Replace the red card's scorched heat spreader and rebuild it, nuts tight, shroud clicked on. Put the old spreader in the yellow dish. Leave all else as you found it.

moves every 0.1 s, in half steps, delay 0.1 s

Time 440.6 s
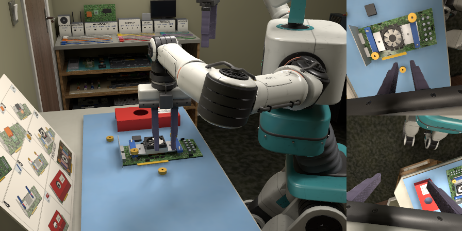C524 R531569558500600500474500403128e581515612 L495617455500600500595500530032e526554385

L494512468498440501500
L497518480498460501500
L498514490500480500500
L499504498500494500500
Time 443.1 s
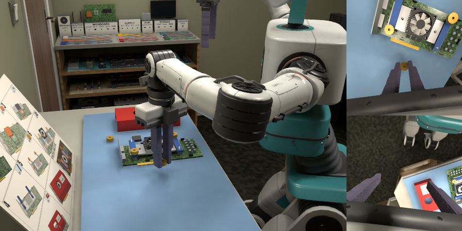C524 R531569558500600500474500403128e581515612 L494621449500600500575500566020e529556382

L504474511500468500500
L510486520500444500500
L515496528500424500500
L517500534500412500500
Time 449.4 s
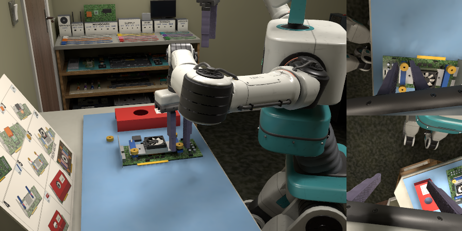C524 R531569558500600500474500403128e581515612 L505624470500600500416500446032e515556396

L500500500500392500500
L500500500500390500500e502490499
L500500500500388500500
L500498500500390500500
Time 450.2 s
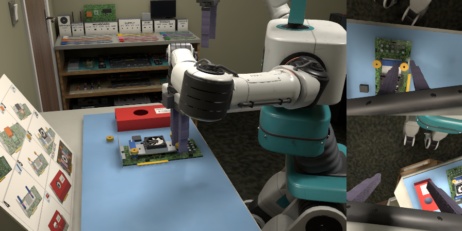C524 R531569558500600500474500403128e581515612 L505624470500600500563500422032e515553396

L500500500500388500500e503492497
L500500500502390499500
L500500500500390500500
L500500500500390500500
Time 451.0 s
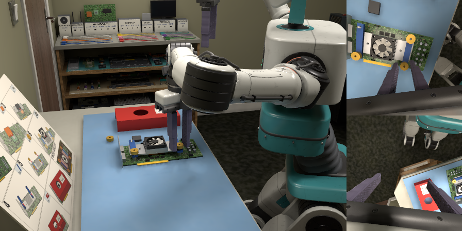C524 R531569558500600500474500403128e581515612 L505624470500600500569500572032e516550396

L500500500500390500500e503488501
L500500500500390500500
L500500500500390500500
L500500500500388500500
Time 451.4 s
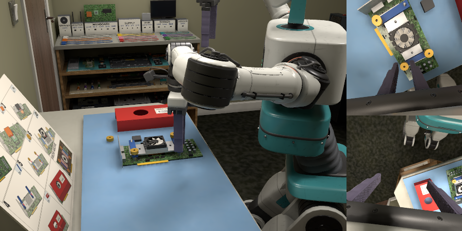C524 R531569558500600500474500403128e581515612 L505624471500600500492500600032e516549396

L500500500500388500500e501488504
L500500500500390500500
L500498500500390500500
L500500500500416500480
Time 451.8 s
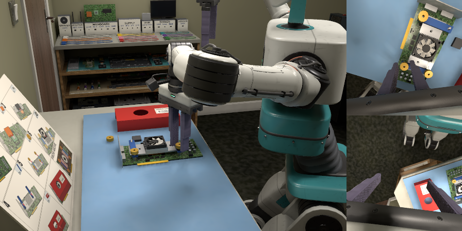C524 R531569558500600500474500403128e581515612 L505624470500600500420500560032e517547397

L500500500500460500500
hold
hold
hold
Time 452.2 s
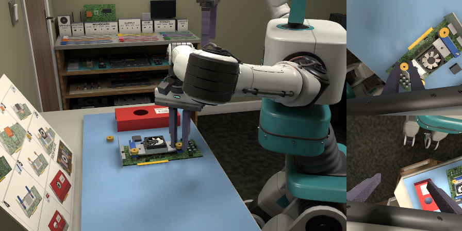C524 R531569558500600500474500403128e581515612 L505624470500600500406500535020e517547397

hold
hold
L500500500499548498500e500494504
L500500500500594500500
L500500500500608500500
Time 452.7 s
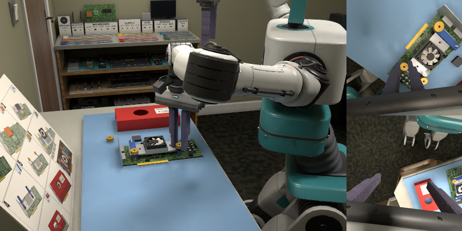C524 R531569558500600500474500403128e581515612 L505624470500600500424500566020e517547397

L500500500500610500500
L500500500500610500500
L500500500500610500500e498504501
L500500500500610500500
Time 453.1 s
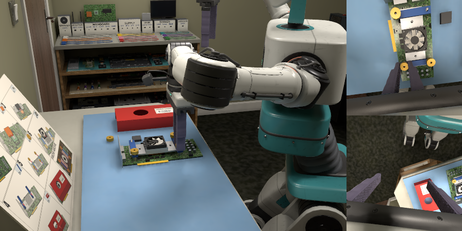C524 R531569558500600500474500403128e581515612 L505624470500600500498500600020e516549396

L500500500500612500500
L500500500500612500500
L500500500500610500500e499506498
L500500500500610500500
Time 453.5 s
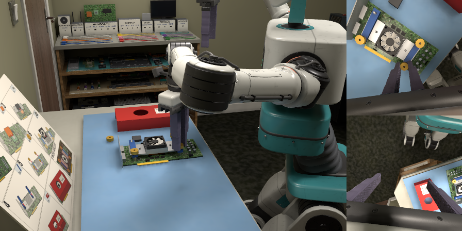C524 R531569558500600500474500403128e581515612 L505624470500600500574500567020e516551396

L500500500500610500500e500500500
L500500500500610500500
L500500500500610500500
L500500500500610500500
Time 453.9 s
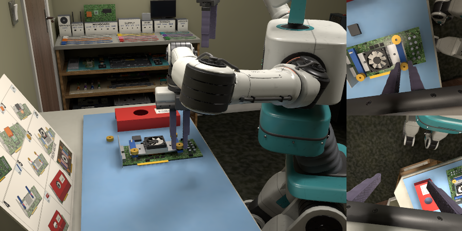C524 R531569558500600500474500403128e581515612 L505624470500600500599500490020e515552396

L500500500500612500500e500504496
L500500500500612500500
L500500500500610500500
L500500500500610500500
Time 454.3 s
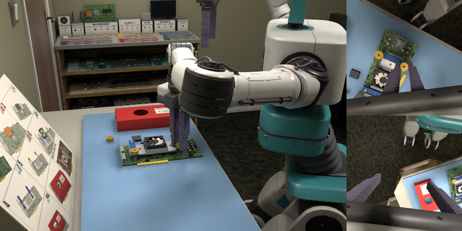C524 R531569558500600500474500403128e581515612 L505624470500600500558500418020e515554396

L500500500500610500500e501500497
L500500500500610500500
L500500500500612500500
L500500500500612500500
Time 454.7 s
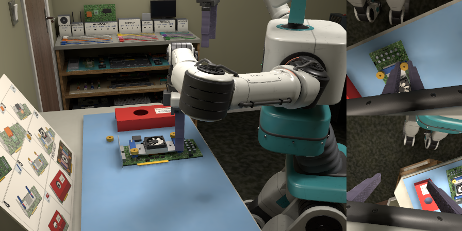C524 R531569558500600500474500403128e581515612 L505624470500600500477500403020e515555396

L500500500500610500500e500502500
L500500500500610500500
L500500500500602500512
L500500500500564500500
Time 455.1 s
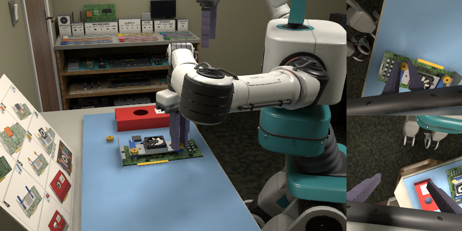C524 R531569558500600500474500403128e581515612 L505624470500600500413500450020e515556396

hold
hold
L500500500500500500500
hold
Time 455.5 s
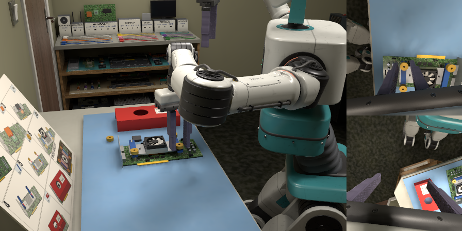C524 R531569558500600500474500403128e581515612 L505624470500600500409500459032e515557396

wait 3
L500500500500452500500
L500500500500406500500e501490502
L500500500500392500500
L500498500500390500500
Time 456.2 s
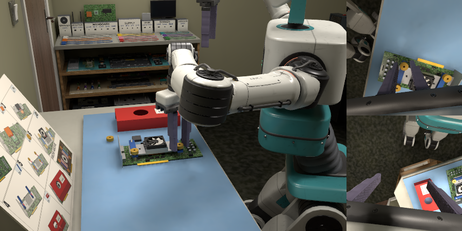C524 R531569558500600500474500403128e581515612 L505624470500600500436500423032e515555396

L500500500500388500500
L500500500500390500500e502490499
L500500500502390499500
L500500500502390499500
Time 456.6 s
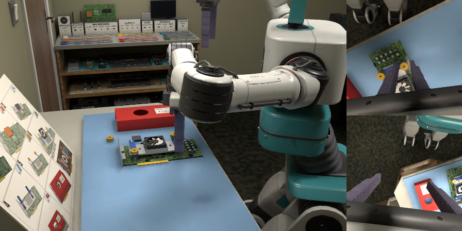C524 R531569558500600500474500403128e581515612 L505624470500600500515500401032e515554396

L500500500500390500500e501492502
L500500500500390500500
L501500502500390500500
L500500500500388500500e501490502
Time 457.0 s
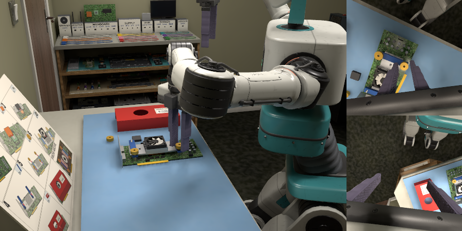C524 R531569558500600500474500403128e581515612 L505624470500600500584500446032e515553396

L500500500500388500500
L500500500500390500500
L500500500500390500500
L500500500500390500500e503490497
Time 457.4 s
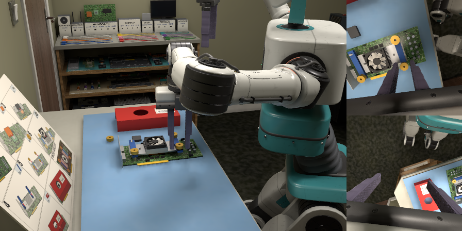C524 R531569558500600500474500403128e581515612 L505624470500600500596500527032e515552397

L500500500500390500500
L500500500501390502500
L500500500501390502500e504492499
L500500500500390500500
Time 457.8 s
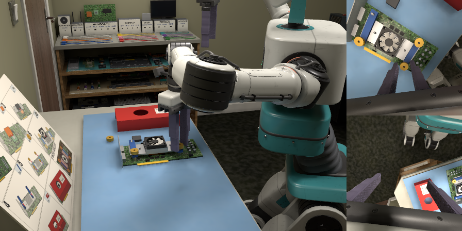C524 R531569558500600500474500403128e581515612 L505624470500600500544500590032e516550396

L500500500500390500500
L500500500500390500500e502492499
L500500500500390500500
L500500500500388500500e503488501
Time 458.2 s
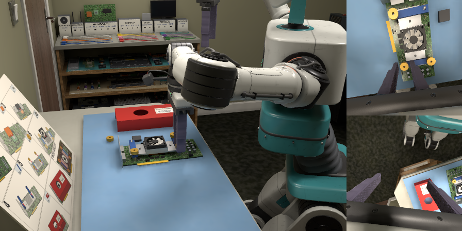C524 R531569558500600500474500403128e581515612 L505624470500600500462500592032e516548397

L500500500500388500500
L500498500500398500480
L500500500500438500500
L500500500500478500500
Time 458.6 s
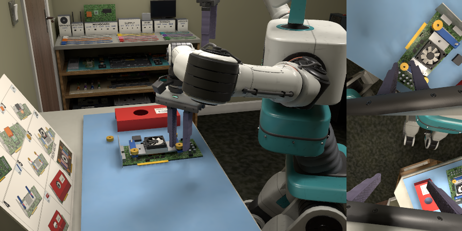C524 R531569558500600500474500403128e581515612 L505624470500600500408500539032e517547397

hold
hold
hold
hold
L500500500500548500500
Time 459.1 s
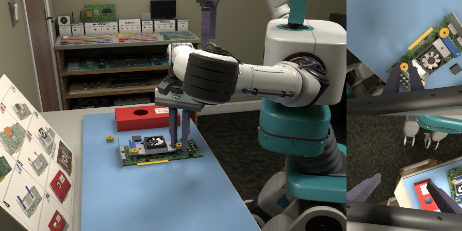C524 R531569558500600500474500403128e581515612 L505624470500600500406500535020e517547397

L500500500500594500500e499502503
L500500500500608500500
L500500500500610500500
L500500500500612500500
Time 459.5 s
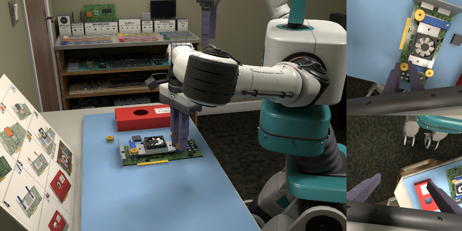C524 R531569558500600500474500403128e581515612 L505624470500600500458500591020e516548396

L500500500500610500500e499502503
L500500500500610500500
L500500500500612500500
L500500500500610500500
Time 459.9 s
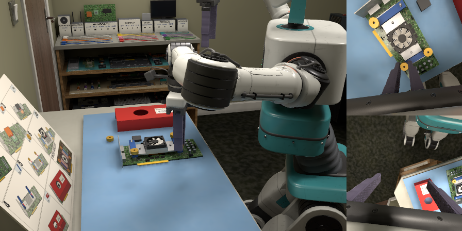C524 R531569558500600500474500403128e581515612 L505624471500600500540500592020e516550396

L500500500500610500500e498504501
L500500500500610500500
L500500500500610500500
L500500500500610500500
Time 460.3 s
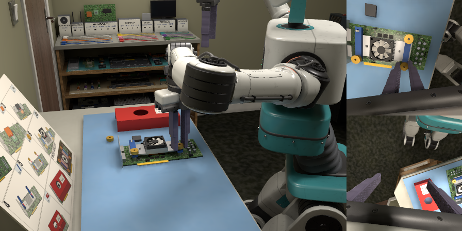C524 R531569558500600500474500403128e581515612 L505624471500600500595500531020e515552396

L500500500500612500500e500502500
L500500500500612500500
L500500500501610502500
L500500500501610502500
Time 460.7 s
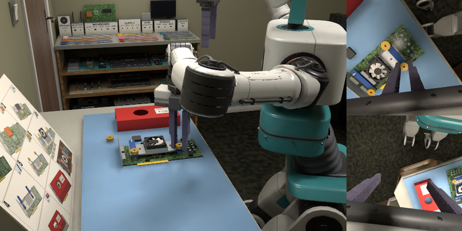C524 R531569558500600500474500403128e581515612 L505624471500600500586500449020e515553396

L500500500500610500500e499502498
L500500500500610500500
L500500500500612500500
L500500500500612500500
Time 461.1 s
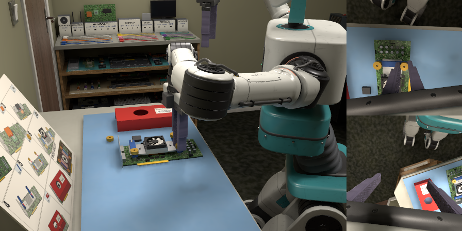C524 R531569558500600500474500403128e581515612 L505624470500600500519500402020e515555396

L500500500500610500500e500502500
L500500500500610500500
L500500500500610500500
L500500500500610500500e499504498
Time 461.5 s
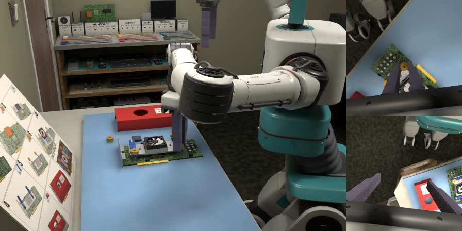C524 R531569558500600500474500403128e581515612 L505624470500600500439500420020e515556396

L500500500500602500512
L500500500500564500500
L500500500500522500500
hold
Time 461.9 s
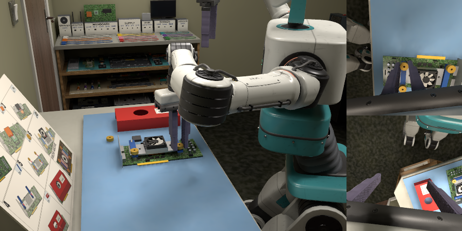C524 R531569558500600500474500403128e581515612 L505624470500600500409500459032e515557396

L500500500500500500500
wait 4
L500500500500452500500
L500500500500406500500e502492499
L500500500500392500500
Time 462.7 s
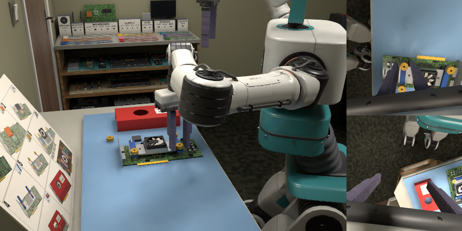C524 R531569558500600500474500403128e581515612 L505624470500600500422500438032e515556396

L500500500500390500500
L500500500500388500500e501494497
L500500500500390500500
L501500502500390500500
